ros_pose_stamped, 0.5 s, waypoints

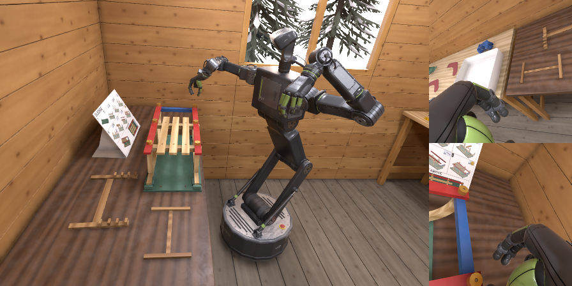R 349 -401 293, 0 -1 -100, 47 -88 1, 33, tips 15 22 124, 24 70 125, 6 71 125, -10 40 66, -22 39 60. L 363 401 480, 1 1 -100, -99 -17 -1, 33, tips 16 -23 124, 24 -71 126, 7 -71 125, -10 -40 66, -21 -39 60. Base. Camera 1078 1041 831, -47 -74 -48, -87 50 7
right_pose: {position: {x: 0.3490, y: -0.4013, z: 0.2934}, orientation: {x: 0.971, y: 0.241, z: -0.001, w: 0.003}}
right_gripper: {position: 0.0334}
right_thumb: {thumb_x: 0.0149, thumb_y: 0.0224, thumb_z: 0.1243}
right_index: {index_x: 0.0235, index_y: 0.0703, index_z: 0.1250}
right_middle: {middle_x: 0.0065, middle_y: 0.0713, middle_z: 0.1251}
right_ring: {ring_x: -0.0100, ring_y: 0.0402, ring_z: 0.0660}
right_little: {little_x: -0.0216, little_y: 0.0391, little_z: 0.0596}
left_pose: {position: {x: 0.3634, y: 0.4006, z: 0.4802}, orientation: {x: -0.764, y: 0.645, z: -0.001, w: 0.005}}
left_gripper: {position: 0.0326}
left_thumb: {thumb_x: 0.0156, thumb_y: -0.0232, thumb_z: 0.1241}
left_index: {index_x: 0.0238, index_y: -0.0710, index_z: 0.1255}
left_middle: {middle_x: 0.0065, middle_y: -0.0705, middle_z: 0.1251}
left_ring: {ring_x: -0.0099, ring_y: -0.0404, ring_z: 0.0657}
left_little: {little_x: -0.0215, little_y: -0.0386, little_z: 0.0597}
base: {forward: 0.0000, left: 0.0000, turn_left: 0.000}

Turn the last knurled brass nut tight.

right_pose: {position: {x: 0.3547, y: -0.4011, z: 0.4110}, orientation: {x: 0.898, y: 0.440, z: -0.002, w: -0.001}}
right_thumb: {thumb_x: 0.0151, thumb_y: 0.0225, thumb_z: 0.1243}
right_middle: {middle_x: 0.0065, middle_y: 0.0715, middle_z: 0.1250}
right_ring: {ring_x: -0.0100, ring_y: 0.0403, ring_z: 0.0657}
right_little: {little_x: -0.0214, little_y: 0.0395, little_z: 0.0590}
left_pose: {position: {x: 0.3633, y: 0.4006, z: 0.4803}, orientation: {x: -0.764, y: 0.645, z: -0.001, w: 0.005}}
left_gripper: {position: 0.0327}
left_thumb: {thumb_x: 0.0160, thumb_y: -0.0234, thumb_z: 0.1249}
left_index: {index_x: 0.0238, index_y: -0.0709, index_z: 0.1255}
left_middle: {middle_x: 0.0062, middle_y: -0.0711, middle_z: 0.1258}
left_ring: {ring_x: -0.0099, ring_y: -0.0406, ring_z: 0.0650}
left_little: {little_x: -0.0210, little_y: -0.0391, little_z: 0.0593}
